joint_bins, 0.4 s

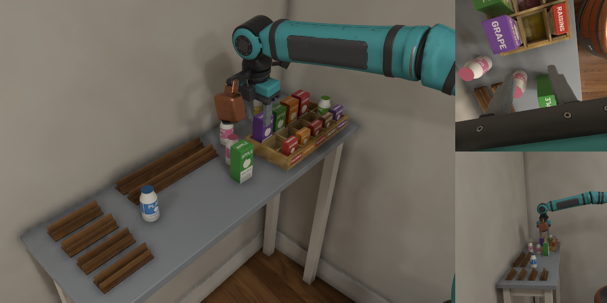R joints -20 3 96 -7 82 -86, 656 184 148, 3 -12 -99, -96 -28 0, 48. Camera -96 701 685, 71 -40 -58, -49 -87 0

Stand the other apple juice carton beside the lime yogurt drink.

103 128 132 120 130 157 112
